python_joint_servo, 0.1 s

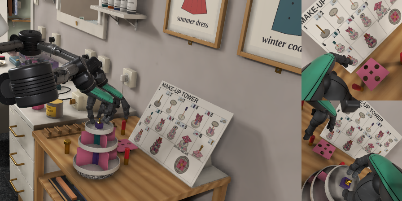R joints 133 50 -112 122 -108 65 -111, 515 -108 940, 1 0 -100, 99 16 1, 33, tips 15 22 124, 24 70 125, 7 70 125, -10 42 60, -22 40 54. L joints 111 35 -100 94 67 -62 66, 621 64 880, -4 -10 -99, -100 4 4, 96, tips 15 10 123, 24 -102 125, 6 -104 125, -10 -41 66, -22 -39 60. Torso joints 168. Base. Camera 171 -1254 1432, 40 86 -32, 92 -38 11
right.servo_j([2.323, 0.877, -1.954, 2.136, -1.890, 1.128, -1.942])
right.gripper.move(0.033)
right.move_thumb(0.015, 0.022, 0.124)
right.move_index(0.024, 0.070, 0.125)
right.move_middle(0.007, 0.070, 0.125)
right.move_ring(-0.010, 0.042, 0.060)
right.move_little(-0.022, 0.040, 0.054)
left.servo_j([1.931, 0.610, -1.742, 1.640, 1.170, -1.085, 1.157])
left.gripper.move(0.096)
left.move_thumb(0.015, 0.010, 0.123)
left.move_index(0.024, -0.102, 0.125)
left.move_middle(0.006, -0.104, 0.125)
left.move_ring(-0.010, -0.041, 0.066)
left.move_little(-0.022, -0.039, 0.060)
torso.move(0.168)
base.move(0.000, 0.000, 0.000)

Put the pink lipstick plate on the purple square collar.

right.servo_j([2.371, 0.953, -1.919, 2.115, -1.787, 1.143, -2.046])
right.gripper.move(0.031)
right.move_thumb(0.015, 0.024, 0.124)
right.move_index(0.023, 0.069, 0.125)
right.move_ring(-0.010, 0.040, 0.065)
right.move_little(-0.021, 0.040, 0.059)
left.servo_j([1.870, 0.426, -1.795, 1.478, 1.042, -1.140, 1.353])
left.move_thumb(0.015, 0.011, 0.123)
left.move_index(0.024, -0.104, 0.125)
left.move_middle(0.006, -0.106, 0.125)
left.move_ring(-0.010, -0.041, 0.065)
left.move_little(-0.021, -0.039, 0.060)
torso.move(0.169)
